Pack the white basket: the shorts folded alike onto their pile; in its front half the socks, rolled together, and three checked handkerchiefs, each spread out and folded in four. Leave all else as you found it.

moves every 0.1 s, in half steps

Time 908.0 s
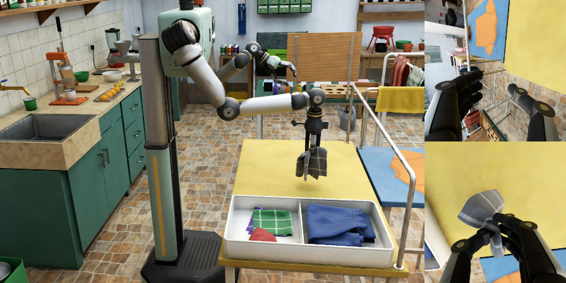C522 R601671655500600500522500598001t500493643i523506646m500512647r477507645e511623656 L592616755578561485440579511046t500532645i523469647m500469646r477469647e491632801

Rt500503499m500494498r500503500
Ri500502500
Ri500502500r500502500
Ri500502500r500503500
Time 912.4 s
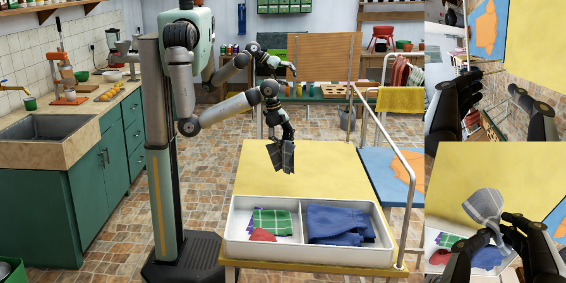C522 R565656641523597497588481544000t500493644i523520647m500511647r477520646e471636645 L592616755578561485440579511046t500532645i523469647m500469646r477469647e491632801

R457496481505524496500
R458498483505526496500 L497498500
R459498484506526498500
R459498484504524499500
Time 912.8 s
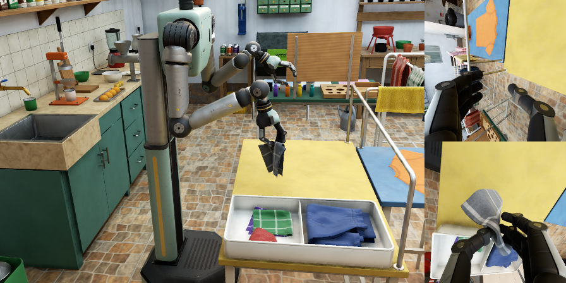C522 R557656638525597496593477527000t500493644i523520647m500511647r477520646e461636644 L592616755578561485440579511046t500532645i523469647m500469646r477469647e491632801

R460500486504524499500
R460500486506524501500
R459500487507524499500
R458500485506524498500
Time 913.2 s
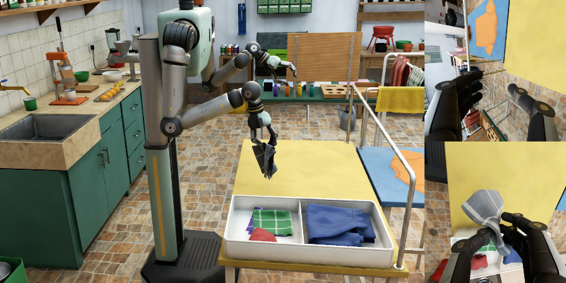C522 R547656634524597496597476506000t500493644i523520647m500511647r477520646e453635644 L592616755578561485440579511046t500532645i523469647m500469646r477469647e491632801

R459498487504524499500
R460498488506526501500
R460500488507524499500
R463500489504522499500
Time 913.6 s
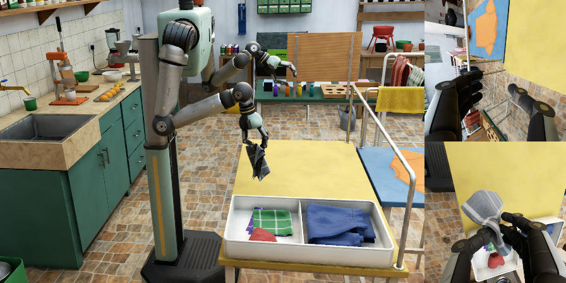C522 R538656631524597496596475487000t500493644i523520647m500511647r477520646e445634645 L592616755578561485440579511046t500532645i523469647m500469646r477469647e491632801

R477500493503514500500
R490498498
hold
hold
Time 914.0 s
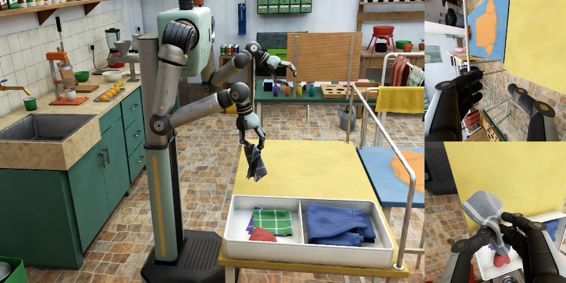C522 R536656631524597496596476483000t500493644i523520647m500511647r477520646e442633645 L592616755578561485440579511046t500532645i523469647m500469646r477469647e491632801

hold
hold
hold
R498500501
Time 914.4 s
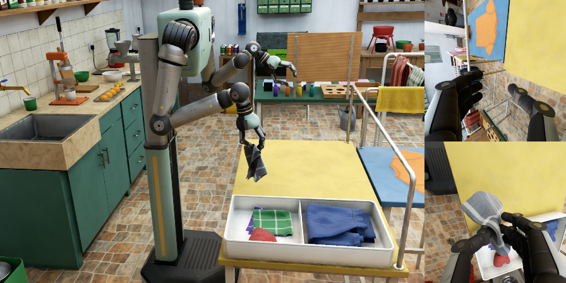C522 R536656631524597496596476483000t500493644i523520647m500511647r477520646e442633645 L592616755578561485440579511046t500532645i523469647m500469646r477469647e491632801

hold
R498498501
hold
hold
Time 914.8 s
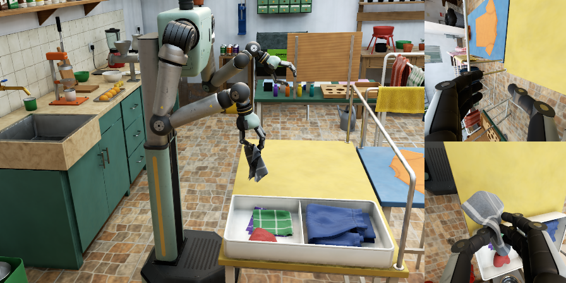C522 R537656631524597496596476483000t500493644i523520647m500511647r477520646e442633645 L592616755578561485440579511046t500532645i523469647m500469646r477469647e491632801

B500497500
B500488500
B500475499
R497502493 B500462499
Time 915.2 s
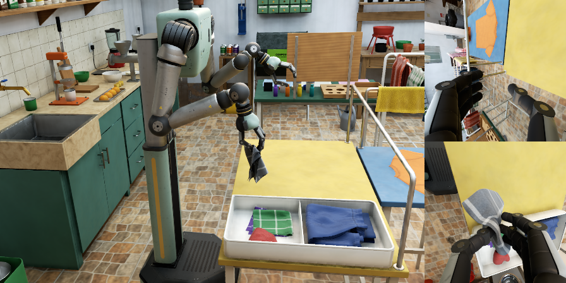C522 R535656625524597495596476483000t500493644i523520647m500511647r477520646e441633640 L591617749578561484440579511046t500532645i523469647m500469646r477469647e490632796

B500451499
B500443499
B500441498
B500442498
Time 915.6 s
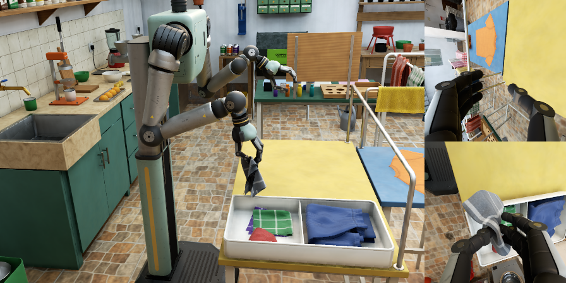C522 R530657598524597496595476482000t500493644i523520647m500511647r477520646e437633617 L586616721578561485440579512046t500532645i523469647m500469646r477469647e486632772

B500446499
B500453500
B500464499
B500477499
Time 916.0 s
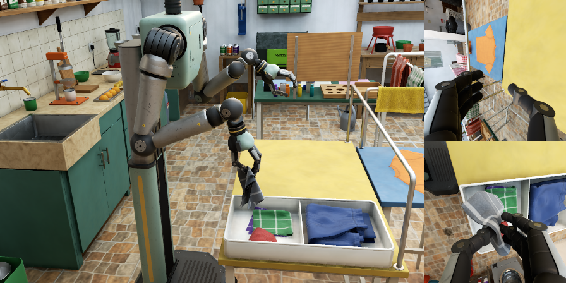C522 R526657578524597496595476482000t500493644i523520647m500511647r477520646e433633596 L582616702578561485440579512046t500532645i523469647m500469646r477469647e483632751

R499496508499500498500 B500490500
hold
hold
hold
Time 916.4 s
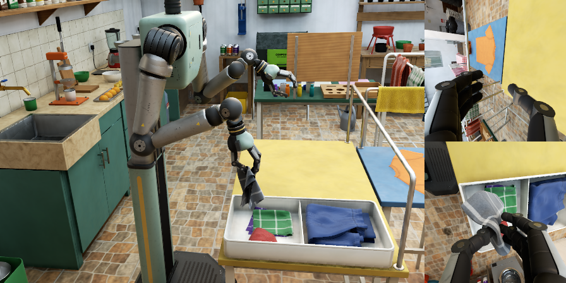C522 R526656579524597495595475483000t500493644i523520647m500511647r477520646e432633594 L582616702578561484440579511046t500532645i523469647m500469646r477469647e482632748

hold
hold
hold
hold
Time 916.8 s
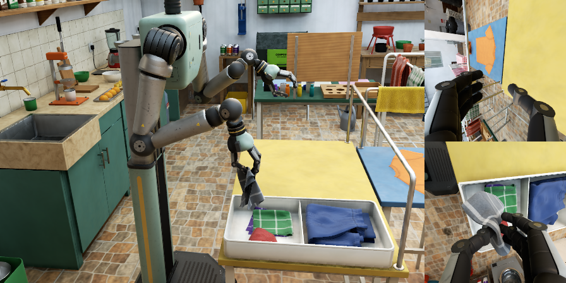C522 R526656578524597496595475482000t500493644i523520647m500511647r477520646e432633594 L582616701578561484440579512046t500532645i523469647m500469646r477469647e482632749

hold
hold
hold
hold
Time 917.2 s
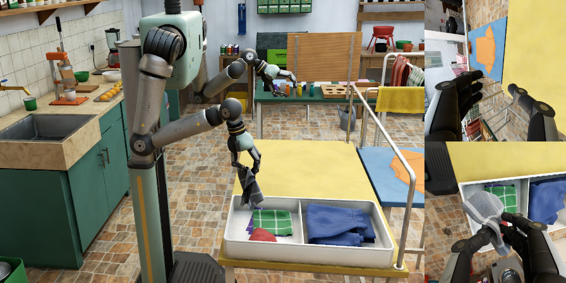C522 R526656578524597495595475482000t500493644i523520647m500511647r477520646e432633594 L583616702578561484440579512046t500532645i523469647m500469646r477469647e482632749

hold
hold
hold
hold
hold
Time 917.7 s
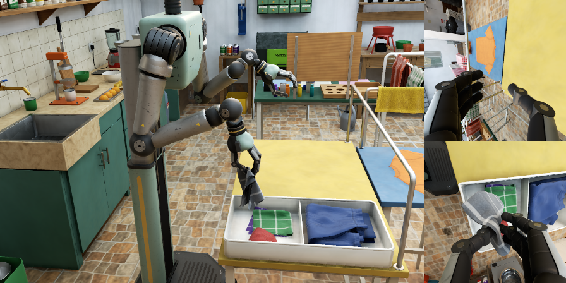C522 R526656578524597496595475482000t500493644i523520647m500511647r477520646e432633594 L582616702578561484440579512046t500532645i523469647m500469646r477469647e482632749

hold
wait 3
R488510502500496503500
R480522501501492507500
R480524501501490507500
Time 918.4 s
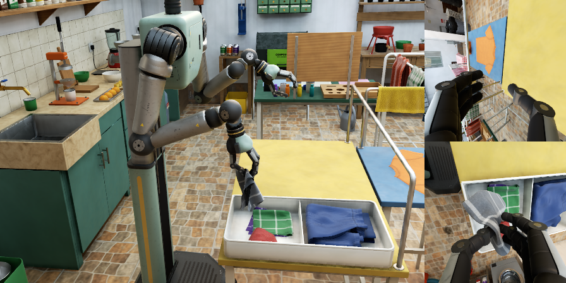C522 R525658578523597496596477484000t500493644i523520647m500511647r477520646e431633595 L583616702578561484440579512046t500532645i523469647m500469646r477469647e482632749

R483524501501490507500
R486524501502490509500
R490524500502490509500
R494524499499490508500
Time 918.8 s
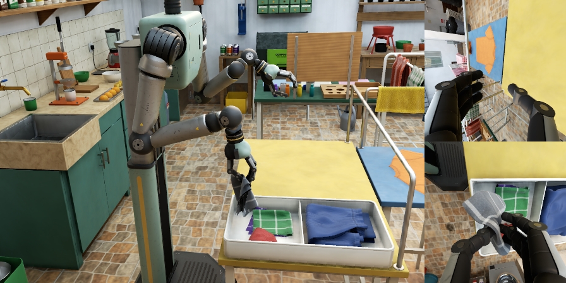C522 R522664579516599499598484492000t500493644i523520647m500511647r477520646e431633598 L582616702578561484440579512046t500532645i523469647m500469646r477469647e482632749

R494524499499490508500
R497524500501490507500
R500524500502492509500
R504526499500494513500
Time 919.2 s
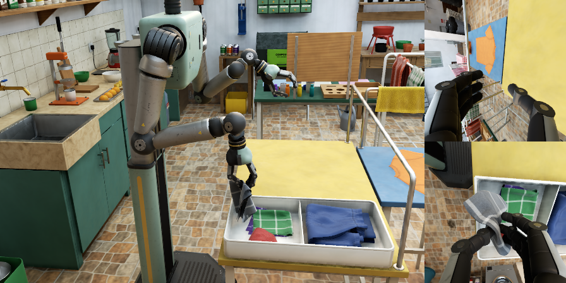C522 R521669578511599500599489499000t500493644i523520647m500511647r477520646e433634598 L582616702578561484440579512046t500532645i523469647m500469646r477469647e482632749

R510526497500494513500
R515522496499496511500
R516516497500498510500
R519510498501500507500
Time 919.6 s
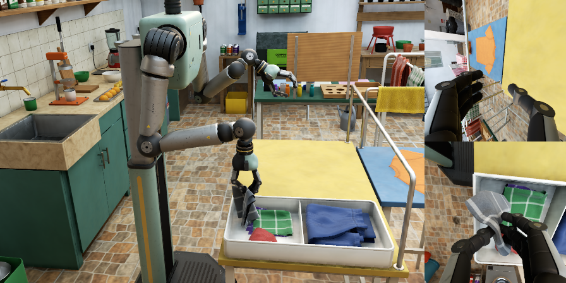C522 R524675578500600500600500503000t500493644i523520647m500511647r477520646e439635594 L583616702578561484440579512046t500532645i523469647m500469646r477469647e482632749

R522504498499502506500
R525502496499502506500
R526502494501502504500
R528502493500502503500
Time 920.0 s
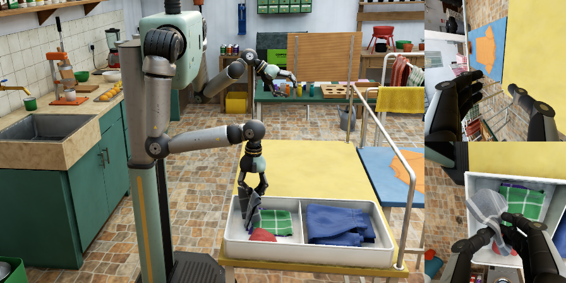C522 R530677577496600500600504501000t500493644i523520647m500511647r477520646e447636592 L582616702578561484440579512046t500532645i523469647m500469646r477469647e482632749

R529504495500502503500
R526504494501504504500
R523504497501504504500
R523508497500506503500
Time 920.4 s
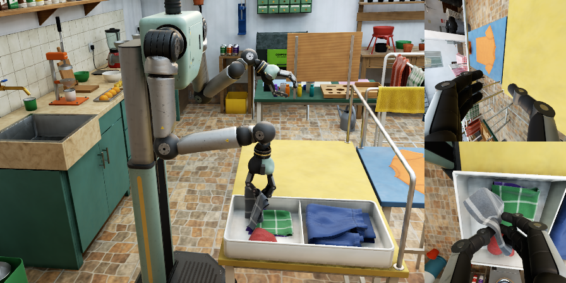C522 R536678576492600500600508499000t500493644i523520647m500511647r477520646e455636591 L583616702578561484440579512046t500532645i523469647m500469646r477469647e482632749

R522510495500506503500
R522510495500506503500
R522512495500506503500
R520514497500506503500
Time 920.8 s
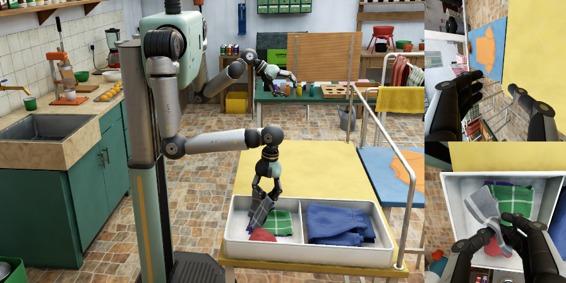C522 R542681575490599501599510494000t500493644i523520647m500511647r477520646e461635590 L583616702578561484440579512046t500532645i523469647m500469646r477469647e482632749

R520516497501506504500
R520516497501506504500
R520516497500506503500
R512510498
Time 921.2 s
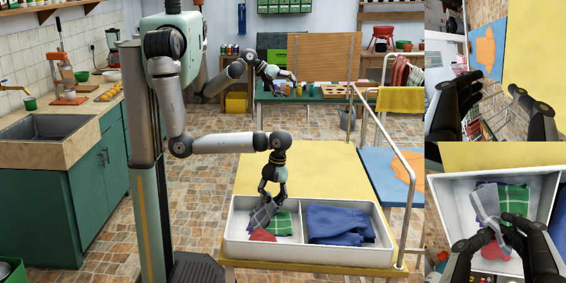C522 R546685574486599502599514490000t500493644i523520647m500511647r477520646e468635591 L583616702578561484440579512046t500532645i523469647m500469646r477469647e482632749

hold
hold
hold
hold
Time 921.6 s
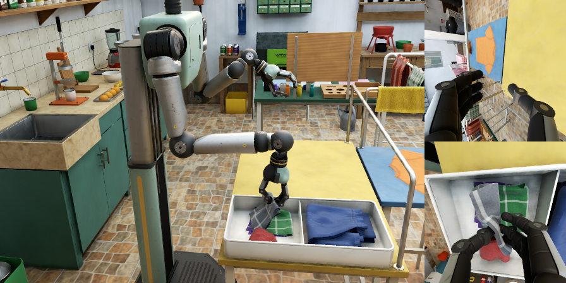C522 R547685574487599501599514489000t500493644i523520647m500511647r477520646e468635591 L582616702578561484440579512046t500532645i523469647m500469646r477469647e482632749

hold
hold
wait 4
R504506499500502500500
R510512497500506503500
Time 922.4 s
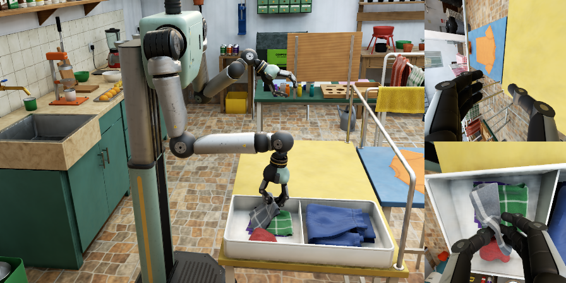C522 R547686574486599502598514489000t500493644i523520647m500511647r477520646e469635591 L582616702578561484440579512046t500532645i523469647m500469646r477469647e482632749

R512514496500508503500
R513516497501506502500
R512516498501506502500
R512514498500506500500
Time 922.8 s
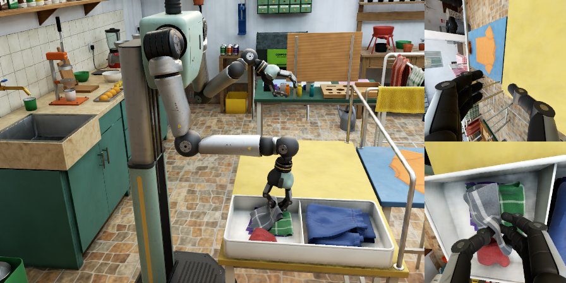C522 R550689573484599503597516484000t500493644i523520647m500511647r477520646e473634592 L583616702578561484440579512046t500532645i523469647m500469646r477469647e482632749

R512516496498506501500
R510516497500506503500
R512514498501506502500
R512516498500506500500
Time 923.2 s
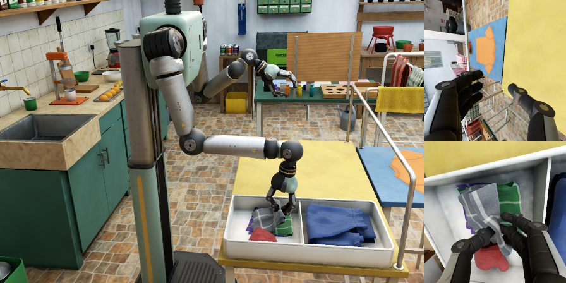C522 R553693573483598504596518479000t500493644i523520647m500511647r477520646e478633593 L583616702578561484440579512046t500532645i523469647m500469646r477469647e482632749

R512516496500506500500
R513516497500506500500
R512516498499506498500
R509516498499506498500
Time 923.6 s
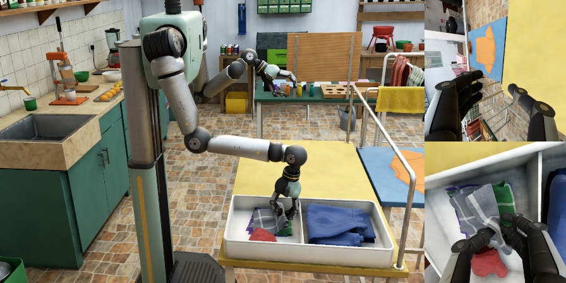C522 R556697572483598504595518475000t500493644i523520647m500511647r477520646e482632594 L583616702578561484440579512046t500532645i523469647m500469646r477469647e482632749

R504518499499504496500
R500518500498502494500
R497510500498500494500
hold
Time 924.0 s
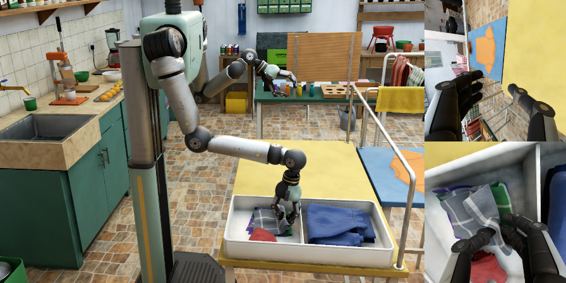C522 R557701572486599504595514473000t500493644i523520647m500511647r477520646e481632596 L583616702578561484440579512046t500532645i523469647m500469646r477469647e482632749

hold
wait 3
Rr500504500
hold
hold
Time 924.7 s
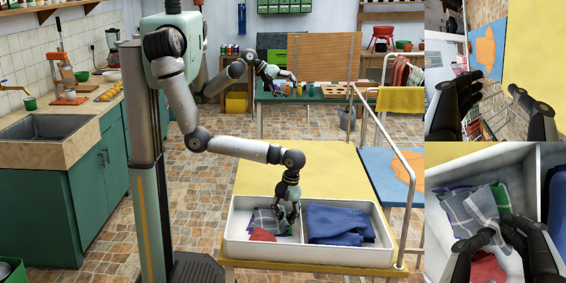C522 R557701572487599504595514473000t500493644i523520647m500511647r477522646e481632596 L583616702578561484440579512046t500532645i523469647m500469646r477469647e482632749

Rr500504500
Rr500504500
Rr500504500
Rr500504500
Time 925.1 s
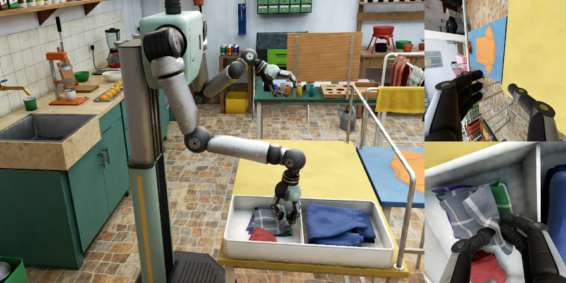C522 R557701572487599504595514473000t500493644i523520647m500511647r477526646e481632596 L583616702578561484440579512046t500532645i523469647m500469646r477469647e482632749

Rr500504500
Rr500504500
Rr500504500
Rr500504500
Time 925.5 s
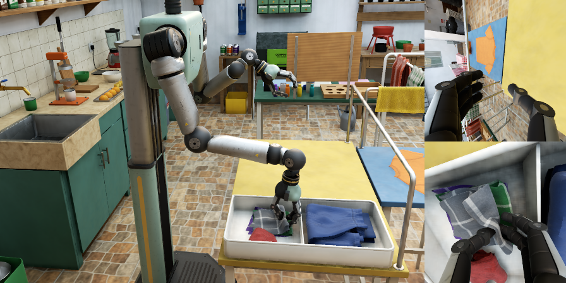C522 R557701572487599504595514473000t500493644i523520647m500511647r477531647e481632596 L583616702578561484440579512046t500532645i523469647m500469646r477469647e482632749

Rr500504500
R500498500500502500500
R500496500500510503500
R503494500497518505500
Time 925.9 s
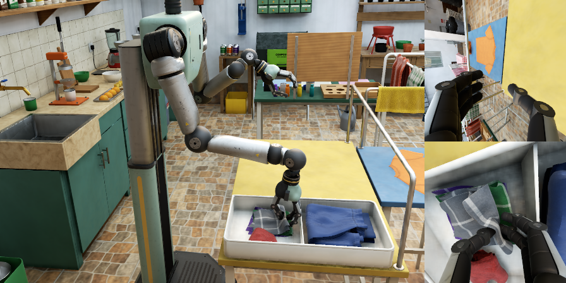C522 R558701572486599504594515470000t500493644i523520647m500511647r477534647e482632596 L582616702578561484440579512046t500532645i523469647m500469646r477469647e482632749

R503494500495520507500
R503496500497520505500
R503496500497522505500
R500496500497522505500
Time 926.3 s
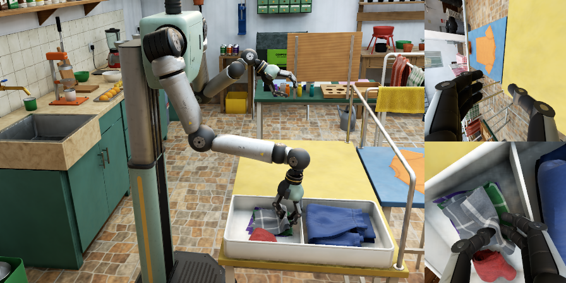C522 R559700572482598503587518455000t500493644i523519647m500511647r477534647e485630594 L583616702578561484440579512046t500532645i523469647m500469646r477469647e482632749

R500498500497522505500
R502500499497522505500
R502500499495522504500i500503500
R500500497495520504500
